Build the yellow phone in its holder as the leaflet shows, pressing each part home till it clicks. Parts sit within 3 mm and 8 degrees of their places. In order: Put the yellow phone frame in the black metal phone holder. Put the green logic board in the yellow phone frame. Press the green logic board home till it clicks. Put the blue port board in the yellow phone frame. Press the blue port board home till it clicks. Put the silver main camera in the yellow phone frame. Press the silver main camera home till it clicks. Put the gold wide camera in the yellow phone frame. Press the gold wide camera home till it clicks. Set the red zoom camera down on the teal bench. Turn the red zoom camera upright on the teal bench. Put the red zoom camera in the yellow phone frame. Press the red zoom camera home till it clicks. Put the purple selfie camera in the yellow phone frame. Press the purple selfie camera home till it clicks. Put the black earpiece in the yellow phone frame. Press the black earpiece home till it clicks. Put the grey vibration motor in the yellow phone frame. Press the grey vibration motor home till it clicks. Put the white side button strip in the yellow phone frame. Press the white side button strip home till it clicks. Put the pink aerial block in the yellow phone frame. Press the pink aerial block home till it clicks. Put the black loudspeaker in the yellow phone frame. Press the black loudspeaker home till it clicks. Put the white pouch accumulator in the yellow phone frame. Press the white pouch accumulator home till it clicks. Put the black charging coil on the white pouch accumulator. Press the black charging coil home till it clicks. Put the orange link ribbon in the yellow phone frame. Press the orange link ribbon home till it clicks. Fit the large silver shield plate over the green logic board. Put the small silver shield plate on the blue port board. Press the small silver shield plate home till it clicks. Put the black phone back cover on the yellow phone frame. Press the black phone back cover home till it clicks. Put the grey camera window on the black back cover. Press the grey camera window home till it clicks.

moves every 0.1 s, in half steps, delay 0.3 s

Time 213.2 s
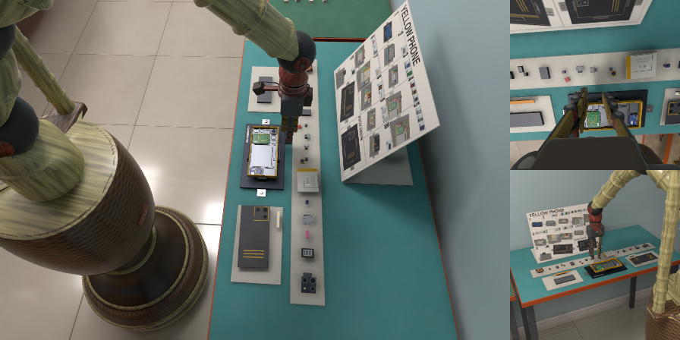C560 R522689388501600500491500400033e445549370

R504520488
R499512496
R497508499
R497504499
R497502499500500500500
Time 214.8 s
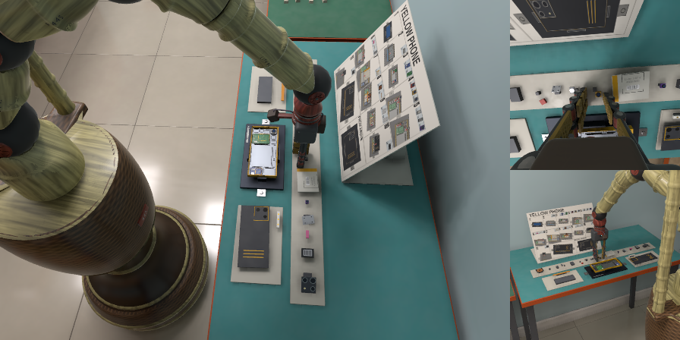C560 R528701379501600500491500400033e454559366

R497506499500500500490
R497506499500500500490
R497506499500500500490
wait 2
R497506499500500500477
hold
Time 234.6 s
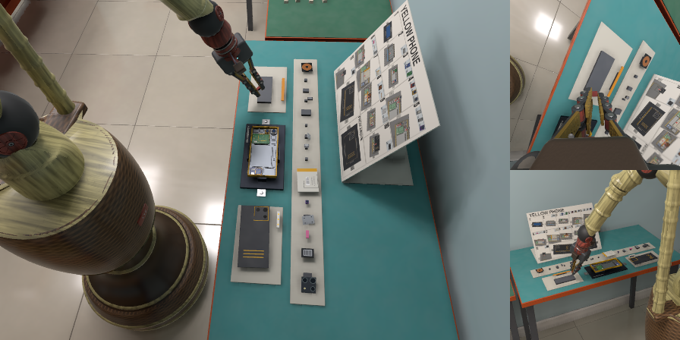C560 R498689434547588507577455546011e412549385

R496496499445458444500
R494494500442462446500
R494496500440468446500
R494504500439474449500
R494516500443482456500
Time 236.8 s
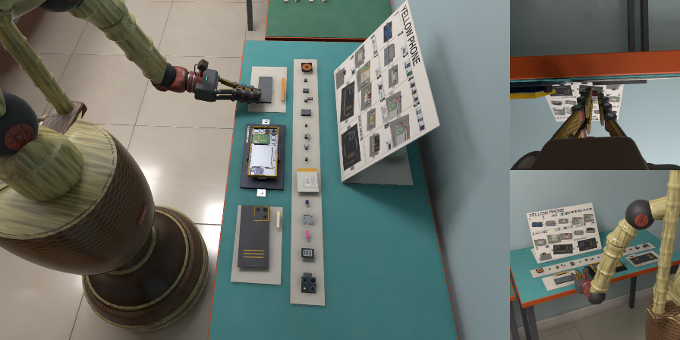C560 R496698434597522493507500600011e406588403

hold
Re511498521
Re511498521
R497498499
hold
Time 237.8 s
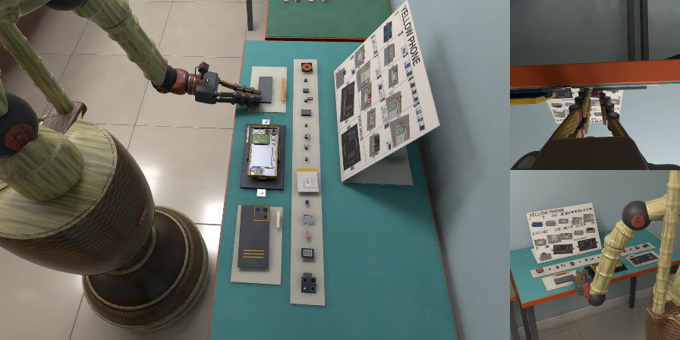C560 R496700434597523493507500600018e407587405

R497474499
R497466499501500502500
R499462498501500510503
R506462498503500528500
R510470499503500547500
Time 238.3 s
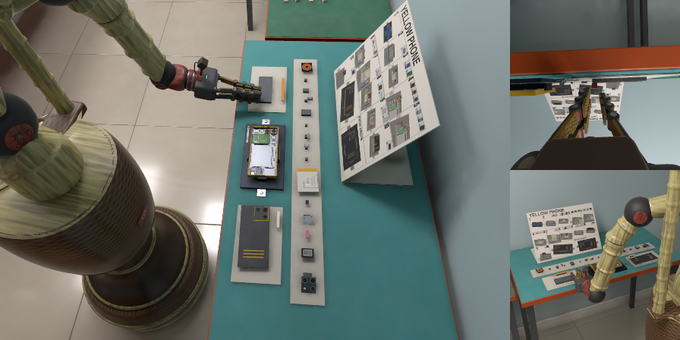C560 R496695434597523493507499600018e406583403

R509482497503502560500
R508494497505502566500
R508498499505500564500
R506500500506500561500
R507498502505500553500
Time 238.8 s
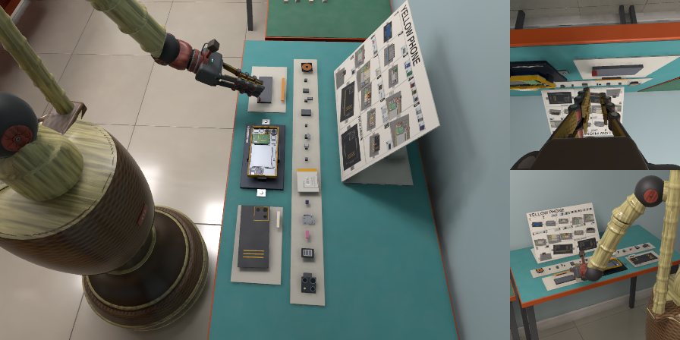C560 R497688434585552494507500600021e405564393

R507498502505500545500
R504500499503500539500
R503500497502500537500
R503500497502500537500
R504502499502500537500
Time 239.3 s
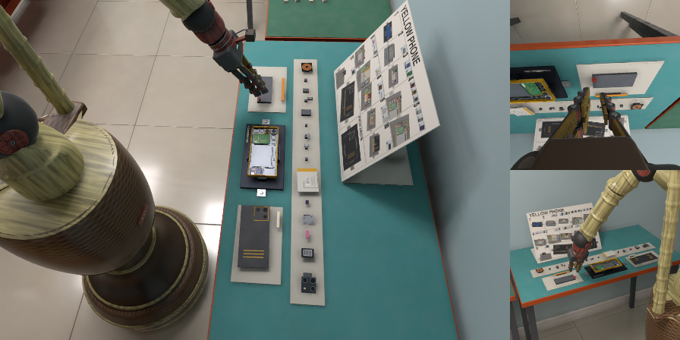C560 R500688434546589497507499600021e421544392

R502504499504500537500
R502506499505500539500
R499510498503500539500
R500514500504500530500
R498518501502500518500
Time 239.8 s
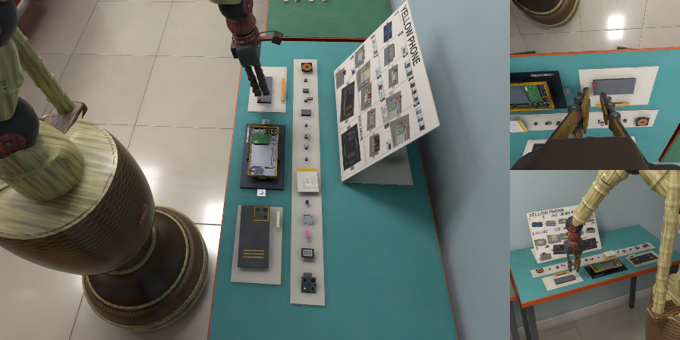C560 R501689434518598499507500600021e432543393

R496514499501500508500
R495508497
R497504499
hold
R499500498
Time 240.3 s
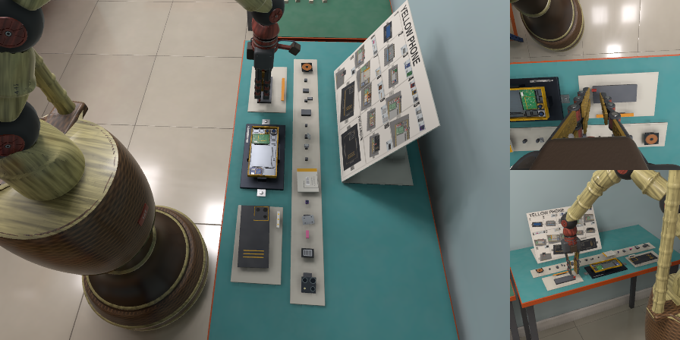C560 R502693434495600500507500600021e442550393

hold
hold
hold
R495504497
R495512497502502499500
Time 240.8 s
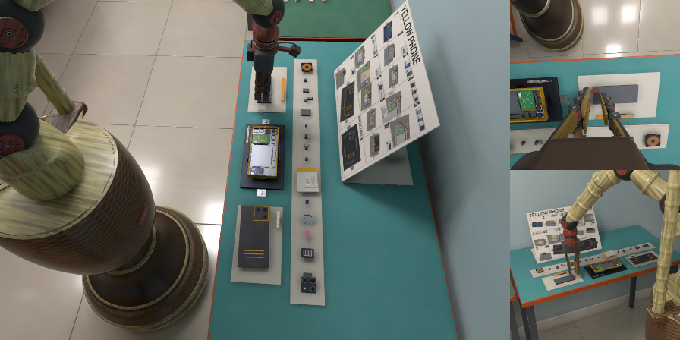C560 R502694434495600501507500600021e442551393

R495514497
R497510497
R497506499
R497502499
hold
R497498499500500500487
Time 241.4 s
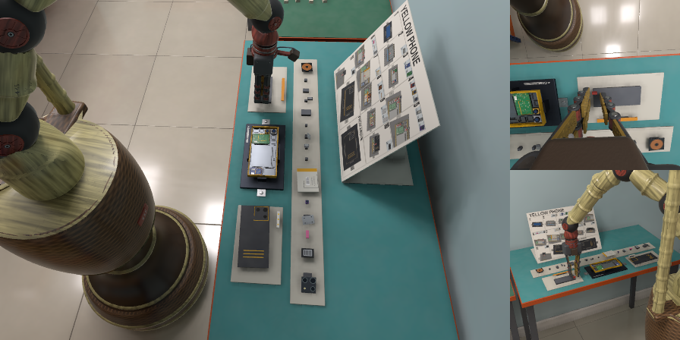C560 R502697434495600501508499600021e443553394

hold
R497496499
hold
hold
hold
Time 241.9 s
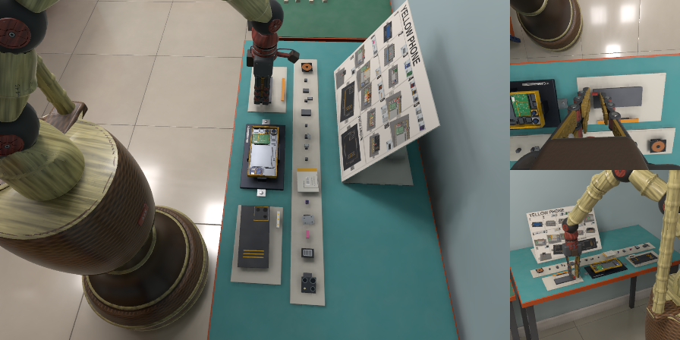C560 R502698434495600501508499600021e444553394

hold
R497496499500500500496
R497496499500500500504
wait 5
R497476499501500496500
R497458499501500489500
R495454497497500473500
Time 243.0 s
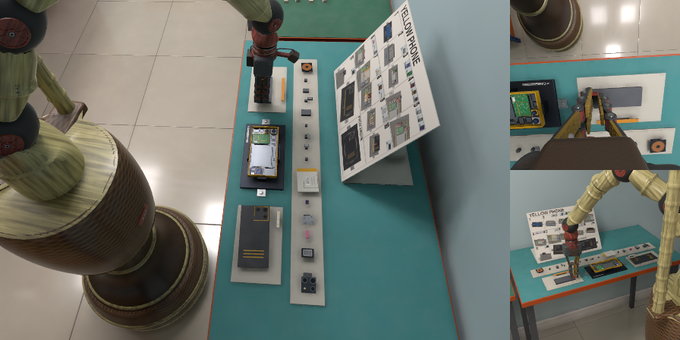C560 R501698434495600501508499600011e444553394

R490464495494500458500
R489472499494500451500
R490484501495500455500
R492494501495498461500
R492498501497498465500
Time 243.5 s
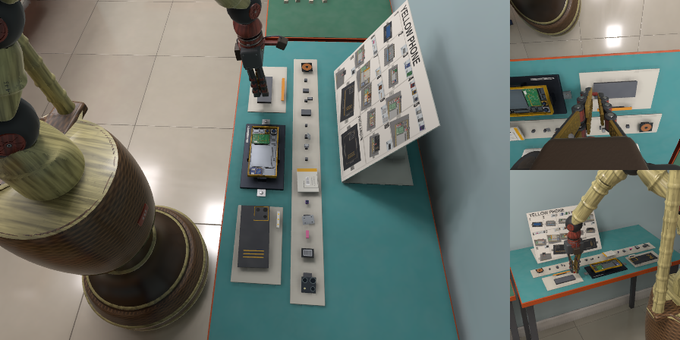C560 R501690433518598499508499600011e434545392

R492496501498500463500
R489498499497500459500
R489498499495500455500
R489502499497500453500
R489510499497500453500
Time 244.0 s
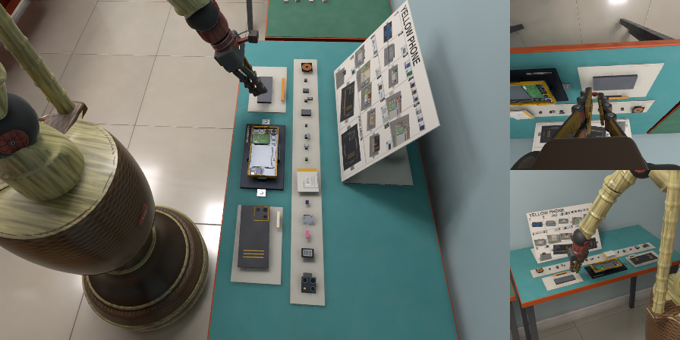C560 R499689434551586497507499600011e420544393

R492516501498498456500
R494522502498498469500
R494522502499500484500
R497516499500500494500
R497508497
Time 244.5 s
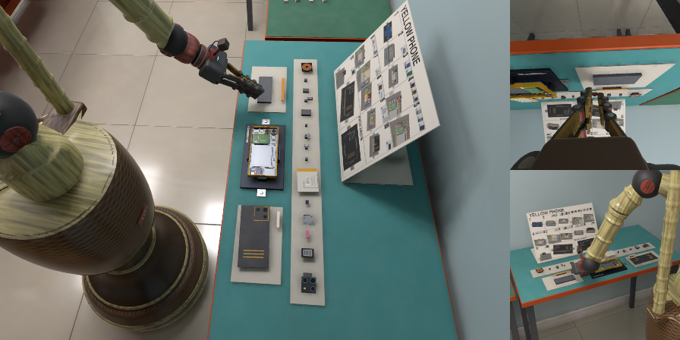C560 R497692434581558495507500600011e409562396

R497502497
hold
hold
hold
R499498498
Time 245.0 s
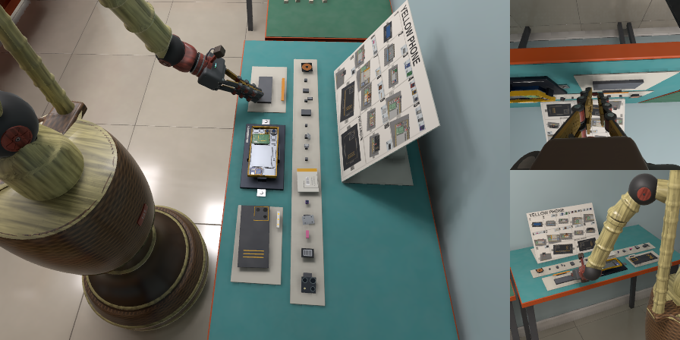C560 R496696434583556495507500600011e409565398

hold
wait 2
R497502499501500496500
R497508499499500492500
R497508499499500492500
R497506499500500494500
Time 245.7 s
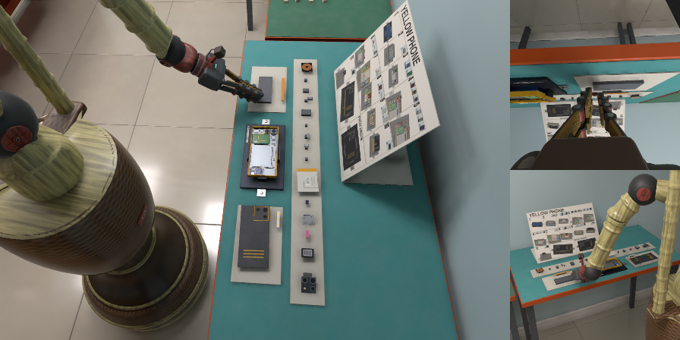C560 R497696434583556495507499600011e410566398

R499504498
R499502498499500498514
R499498498500500500507
hold
hold
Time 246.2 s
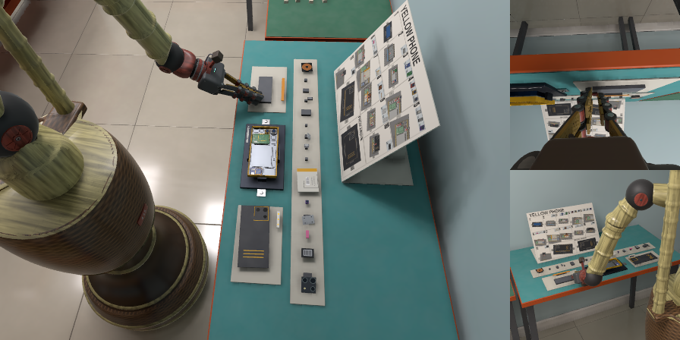C560 R497699434585552494507500600011e410570400

hold
R497496499
hold
R497492499
R497488499
R497486499
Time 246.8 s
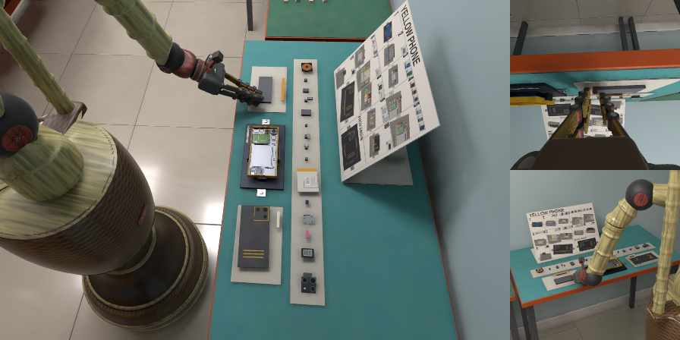C560 R497699434585552494507500600018e410570400

R497486499
R497484499
R499480498
R499470498501500504500
R501460497503500514503
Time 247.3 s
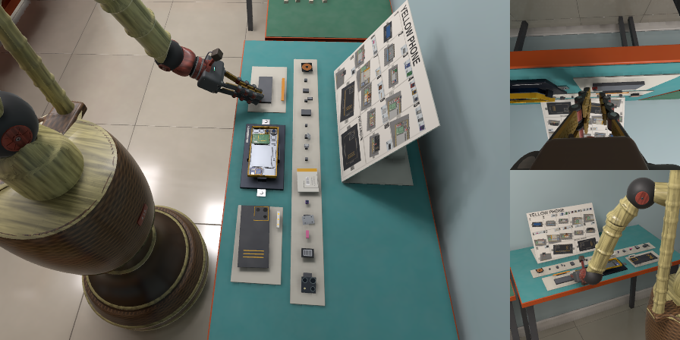C560 R496696434585552494507500600018e409568399

R505462496503502535500
R509474495503502554500
R511484501504500556500
R509494501504498549500
R504498501504500543500
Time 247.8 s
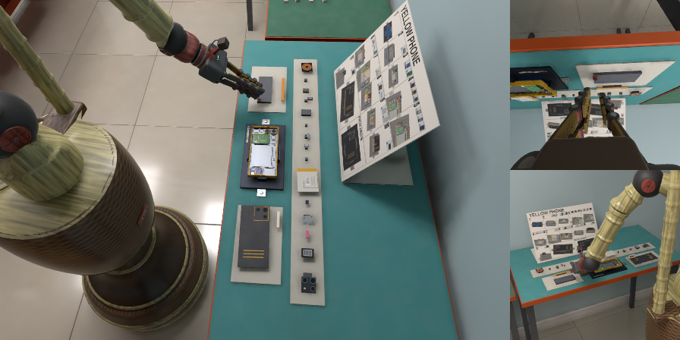C560 R498689433571570495507500600020e410554393

R504498501503500541500
R506500498503500539500
R506502498502500537500
R503502497504500537500
R504508499503500539500
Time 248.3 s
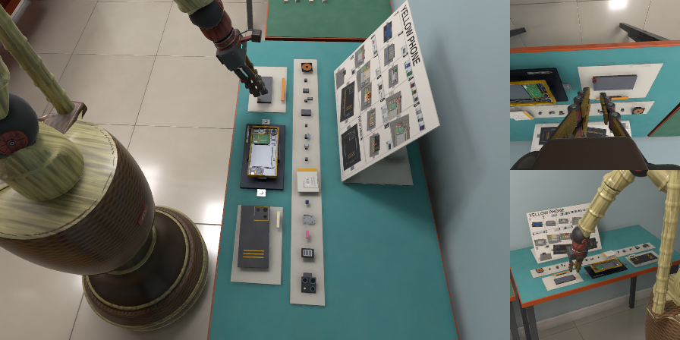C560 R500688434538593498507500600021e425542394

R504516499504500543500
R503522501504500537500
R501524502503500522500
R496518499
R495510497
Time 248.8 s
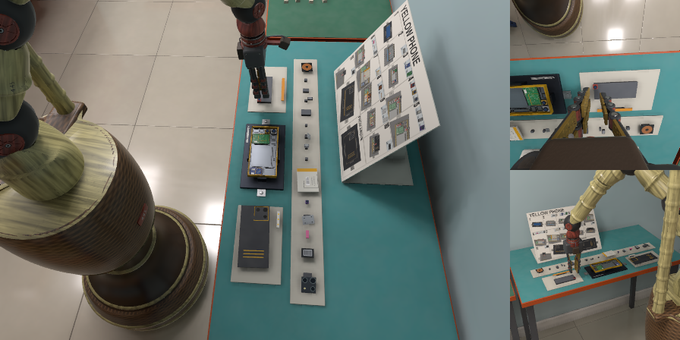C560 R502691433507600499507500600021e436545393

R497502497502500499500
R499502498
hold
R497500499
R497498499
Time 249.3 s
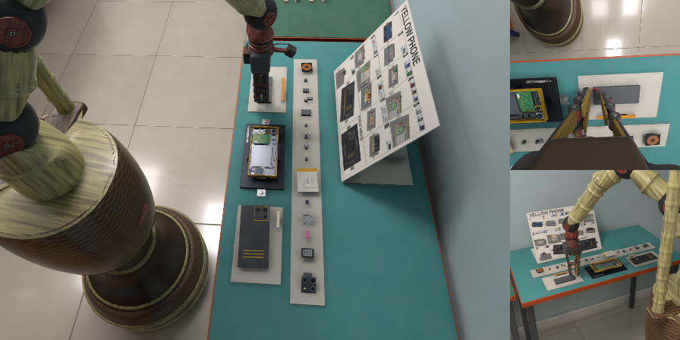C560 R502695434500600501507499600021e441550394

hold
hold
R497502499500502500500
R495510497500506500500
R493512498500506500500
R493510498500506500500
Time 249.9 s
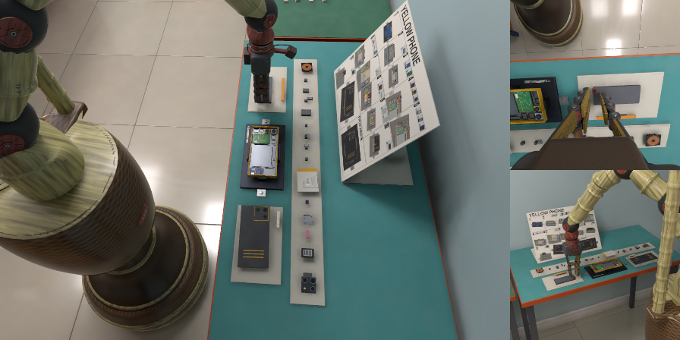C560 R502696434500600501507499600021e442550394

R495506497500506500500
R495504497
R497504499500502500500
hold
hold
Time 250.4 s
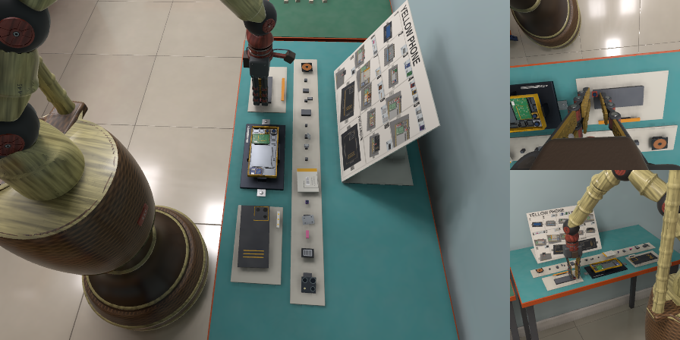C560 R501699434500600500513499599021e443552395

R497504497500500500488
hold
hold
hold
hold
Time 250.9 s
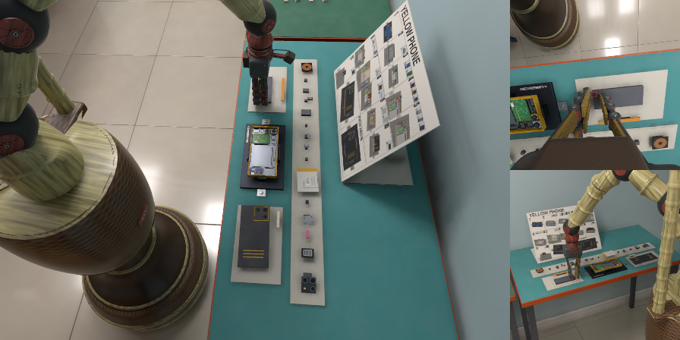C560 R501699434500600501513499599021e443552395

hold
hold
R496502495498500501496
hold
hold
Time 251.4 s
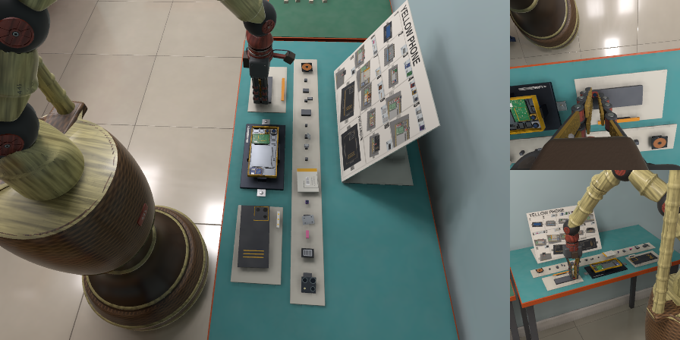C560 R501699434500600501513499599011e443552395

R496494495
R496480493
R502460480499498496500
R508444455499498492500
R516448427499498490500
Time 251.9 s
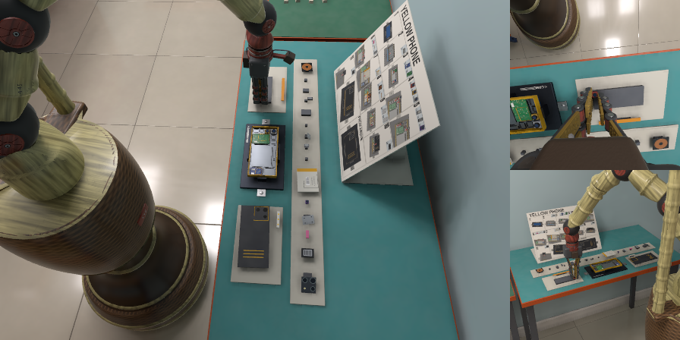C560 R501699433500600501513499599011e443552395

R521466404497496486500
R523486397497494484500
R523496399497494484500
R520500409497496486500
R515504425497498486500
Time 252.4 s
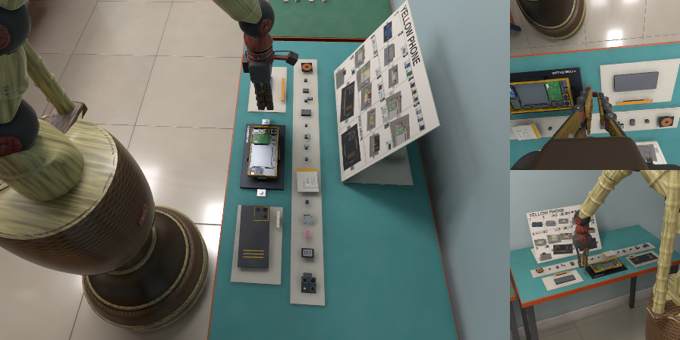C560 R505689416509600500510499599011e438543385

R511504446497498491500
R504508467498498494500
R503508484
R500508494
R499504496
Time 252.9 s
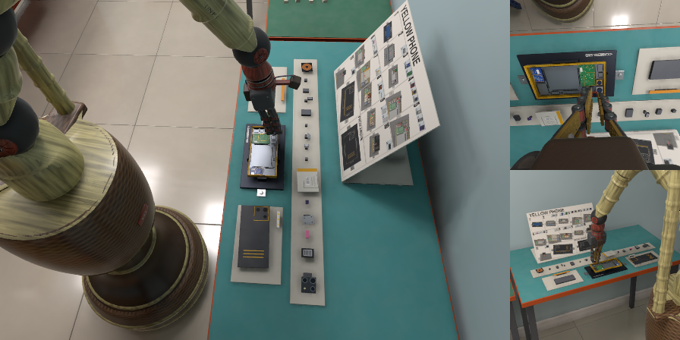C560 R510691396520598500507499600011e437540374

R497502497499500498500
R497500499
hold
hold
hold
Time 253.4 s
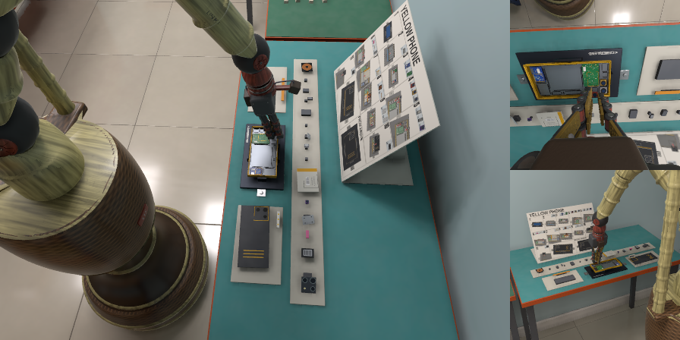C560 R510693395521598499507500600011e438541374

R497502499
R496506499
R496506499
R497504499499500498514
R497500499500500500506
hold
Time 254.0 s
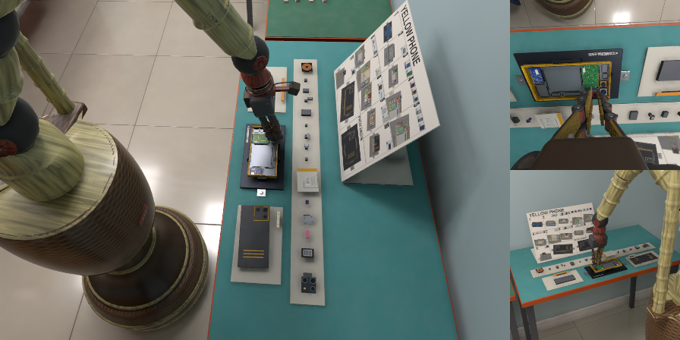C560 R510694396521598499507500600011e439541375

hold
hold
hold
hold
R497494499
